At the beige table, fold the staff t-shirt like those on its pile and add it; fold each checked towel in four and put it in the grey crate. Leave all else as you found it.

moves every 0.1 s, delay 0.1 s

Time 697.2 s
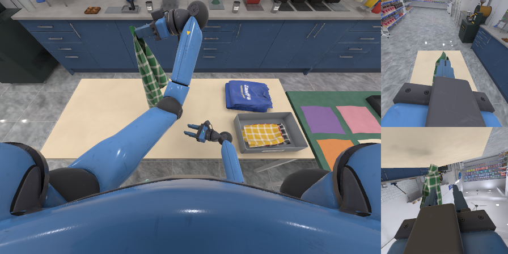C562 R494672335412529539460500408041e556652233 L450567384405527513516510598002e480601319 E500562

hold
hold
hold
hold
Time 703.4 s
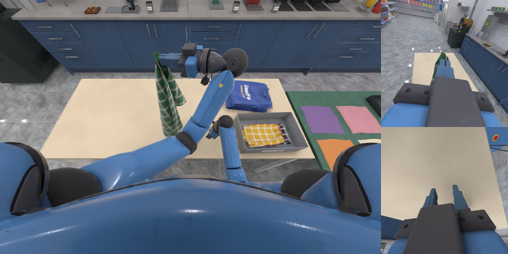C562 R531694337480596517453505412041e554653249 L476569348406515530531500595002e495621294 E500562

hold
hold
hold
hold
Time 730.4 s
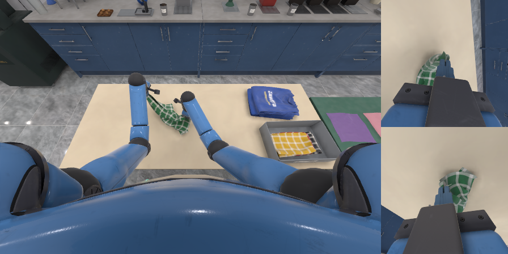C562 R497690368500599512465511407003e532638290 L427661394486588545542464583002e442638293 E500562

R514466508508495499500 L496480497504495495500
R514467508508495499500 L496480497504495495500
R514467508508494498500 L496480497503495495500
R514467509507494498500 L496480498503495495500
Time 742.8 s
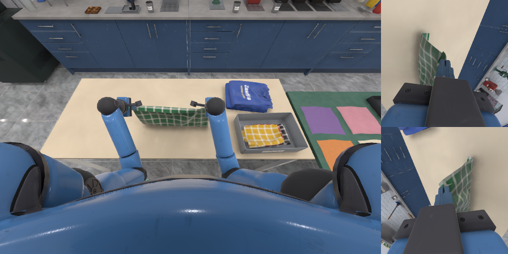C562 R525654358500582557500557418003e547650265 L418654358500582558500442582002e439650265 E500562

R500528456493501500500 L500528456493500500500
R500529457491500500500 L499529458491500500500
R500531458490500500500 L500531459489500500500
R500532459489500500500 L500532459488500500500
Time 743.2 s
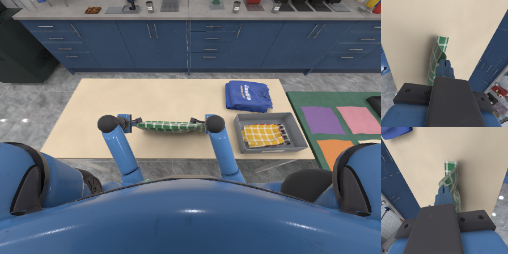C562 R525666338500588548500548412003e553653247 L417666338500588548500452588002e445653247 E500562

R500532459487500500500 L500532459488500500500
R499532459486500500500 L500532459487500500500
R500533461485500500500 L500533461485500500500
R500532463485500500500 L500532463484499500500
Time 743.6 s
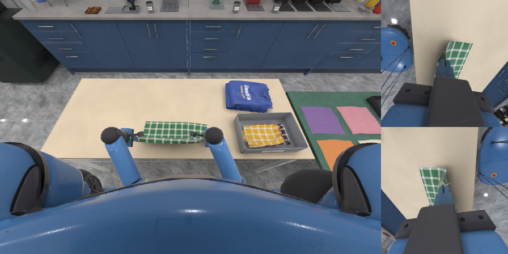C562 R525681319500595530500530405003e559652236 L418681320501595530500470595002e451652236 E500562

R500528467487500500500 L500528467486500500500
R500522473490500500500 L499523472490500500500
R500516480492500501500 L499516480493500501500
R500510487494500501500 L500510487495500501500
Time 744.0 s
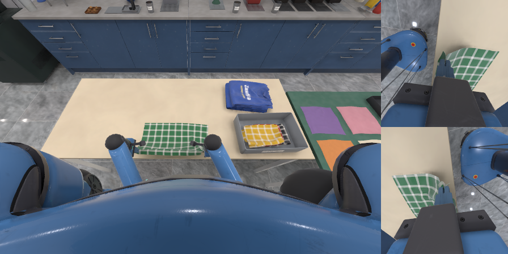C562 R525692306501599512500512401003e562651230 L417693306501599512500488599002e454651230 E500562

R500505493 L501504494497500500500
L500501499
hold
hold
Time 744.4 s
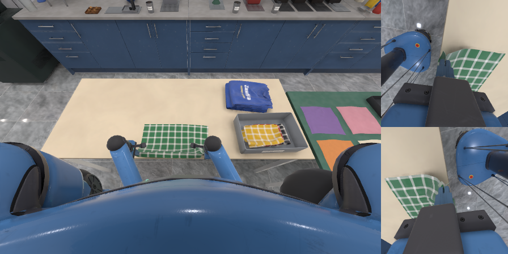C562 R525694303500600509500509400003e563651229 L418695304500600509500491600002e455651229 E500562

hold
hold
R500494512499500500500 L500493513499500500500
R500489524498500500500 L500487527497500500500
R500489533495500500500 L500487536495500500500
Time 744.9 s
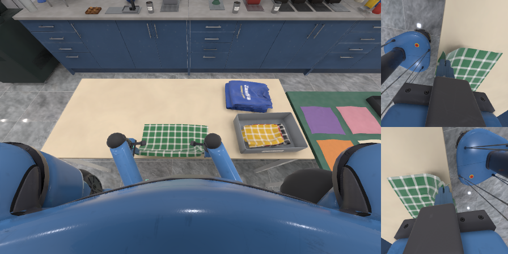C562 R525692307500600508500508400003e561652232 L417692308500600508500492600002e453652232 E500562

R500492538494500499500 L500490541494500500500
R501496540494500499500 L500494543494500500500
R501500540495500500500 L501498544495500500500
R501505540494500500500 L501504544494500500500
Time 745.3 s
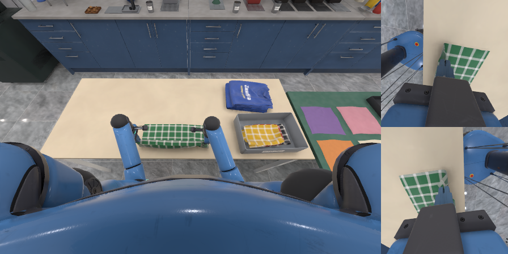C563 R525690323500600499500499400003e553653249 L418689325500600499500501600002e444653251 E500562

R501510540492500500500 L501511543493500500500
R501516539492500500500 L500517541492500500500
R501521537492500500500 L500523539492500500500
R500525533492500500500 L500527535493500500500
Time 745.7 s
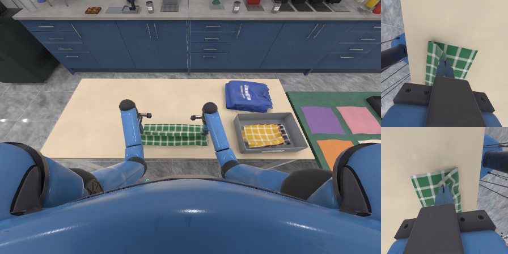C562 R525696341500599487500487401003e547649270 L418695345500599486500514599002e439648273 E500562

R500527528494500500500 L500529529494500500500
R501526521495500500500 L500528523495500500500
R501523515496500500500 L501525517496500500500
R501519510498500500500 L501520511498500500500
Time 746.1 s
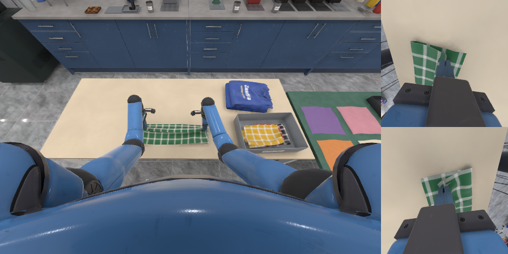C563 R526708353500597476500476403003e544641288 L418708357500597476500524597002e436638292 E500562

R501515505499500500500 L500515505499500500500
R500508502 L500508501
hold
R500500499
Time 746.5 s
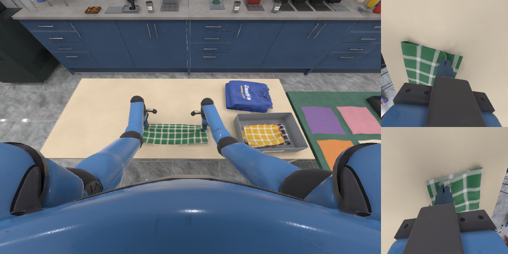C563 R526713355500597474500474403003e543637294 L418713359500597474500526597002e434633299 E500562

hold
hold
hold
L499500501
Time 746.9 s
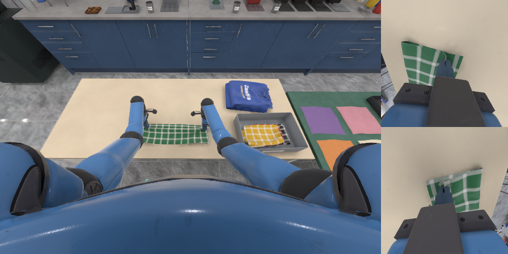C562 R526713355500597474500474403003e543637294 L418713359500597474500526597002e434633299 E500562

R500500501
hold
L500500500
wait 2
R500500497502500500500 L500501499503500500500
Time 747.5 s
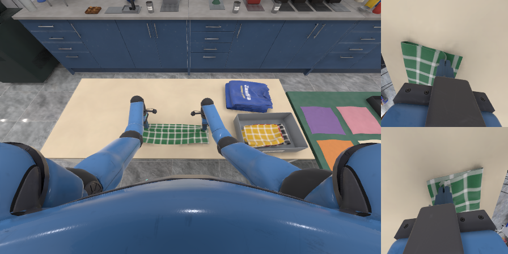C562 R526713355500597474500474403003e543637295 L418713359500597474500526597002e434633300 E500562

R500500494505500500500 L500501497505500500500
R500500493507500500500 L500500496506500500500
R500500493507500500500 L500499496507500500500
hold
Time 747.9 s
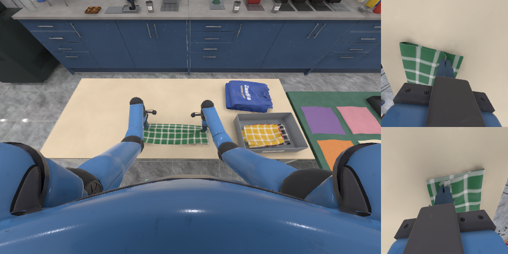C563 R526713353500598481500481402003e544641288 L418713359500598481500519598002e435637294 E500562

R500500499
hold
hold
hold
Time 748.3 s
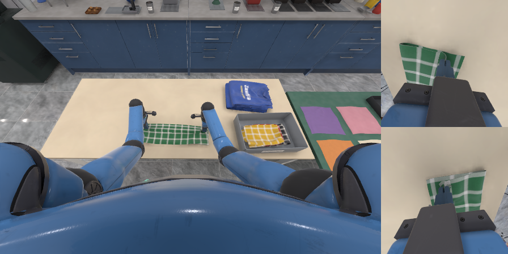C562 R526713353500599484500484401003e544643285 L418714358500599484500516599002e436639291 E500562

R500499499503500500540 L500499499503500500540
R500498499506500500540 L500498499506500500540
R500497499508500500540 L500498499508500500540
R500497500509500500540 L500498500509500500540
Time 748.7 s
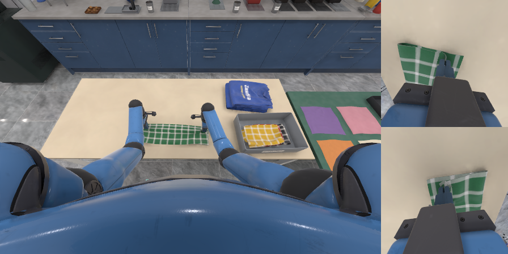C563 R526713352500599488500488401003e545644282 L418713358500599488500512599008e436641288 E500562

R500498500509500500540 L500498499509500500540
R500498500509500500540 L500497499509500500533
R500498500509500500531 L500498499509500500500
R500498500509500500500 L500498499509500500500
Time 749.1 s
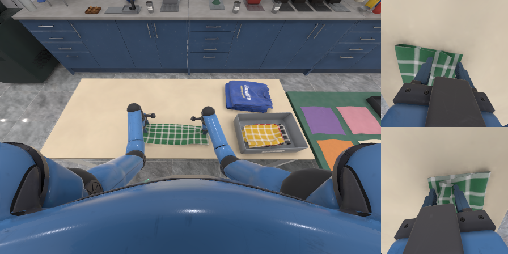C562 R526712352500600502500502400052e546647274 L418712358500600502500498600066e438645279 E500562

R500498500507500500500 L500498498507500500500
R500498500505500500500 L500498498505500500500
hold
hold
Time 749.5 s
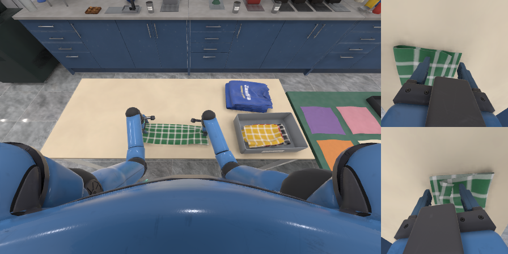C562 R526711353500599513500513401070e548649268 L418711358500599513500487599070e439648273 E500562

hold
R500504500497499500500 L500504500496500500500
R500508500493499500500 L500508500492500500500
R500509500492500500500 L501509501492501500500
